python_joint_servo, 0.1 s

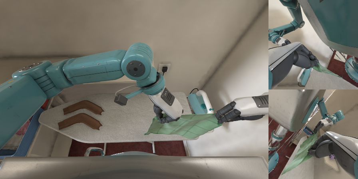R joints -21 50 31 129 110 -91 -58, 233 -291 1318, 3 25 -97, 9 96 25, 0, tips 15 40 125, 21 49 125, 8 48 126. L joints 67 9 -76 112 85 -73 -21, 234 -94 1317, 0 0 -100, 47 88 0, 0, tips 12 -42 124, 21 -46 124, 4 -50 126. Torso joints 650. Base. Head 0 54. Camera 84 0 1698, 58 0 -81, 0 -100 0
right.servo_j([-0.372, 0.881, 0.549, 2.258, 1.913, -1.588, -1.017])
right.gripper.move(0.000)
right.move_thumb(0.015, 0.040, 0.125)
right.move_index(0.021, 0.049, 0.125)
right.move_middle(0.008, 0.048, 0.126)
left.servo_j([1.166, 0.158, -1.325, 1.948, 1.475, -1.269, -0.374])
left.gripper.move(0.000)
left.move_thumb(0.012, -0.042, 0.124)
left.move_index(0.021, -0.046, 0.124)
left.move_middle(0.004, -0.050, 0.126)
torso.move(0.650)
base.move(0.000, 0.000, 0.000)
head.move(-0.001, 0.950)

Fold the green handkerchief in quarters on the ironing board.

right.servo_j([-0.377, 0.878, 0.553, 2.260, 1.915, -1.591, -1.018])
right.move_thumb(0.019, 0.074, 0.108)
right.move_index(0.018, 0.029, 0.114)
right.move_middle(0.005, 0.037, 0.119)
left.servo_j([1.166, 0.155, -1.323, 1.943, 1.482, -1.271, -0.381])
left.move_thumb(0.019, -0.074, 0.108)
left.move_index(0.019, -0.027, 0.114)
left.move_middle(0.005, -0.039, 0.119)
